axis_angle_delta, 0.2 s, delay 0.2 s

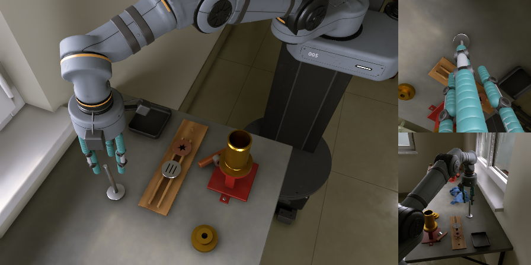R 624 -386 146, 7 -5 -100, -8 -100 4, 47. Base. Camera 929 -47 826, -55 -21 -81, -37 93 1

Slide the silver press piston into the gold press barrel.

position: 0.1 -0.1 -2.3; rotation: -0.55 -0.63 -0.55 0.1
base: 0.0 0.0 0.0
